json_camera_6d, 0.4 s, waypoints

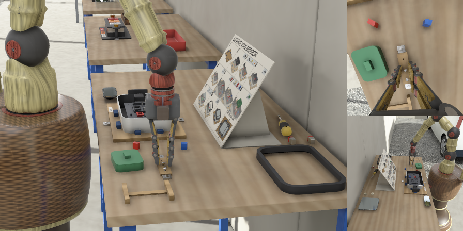R -29 116 1563, 0 94 34, 100 -1 3, 20. Base. Camera 658, 1 -94 -33
{"arm": {"position": [-0.029, 0.116, 1.563], "rotation": [-0.030, -0.336, 0.942, 1.000, -0.013, 0.027], "gripper": 0.020}, "base": [0.000, 0.000, 0.000]}

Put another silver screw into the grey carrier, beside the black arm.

{"arm": {"position": [-0.029, 0.116, 1.563], "rotation": [-0.030, -0.334, 0.942, 1.000, -0.011, 0.028], "gripper": 0.007}, "base": [0.000, 0.000, 0.000]}
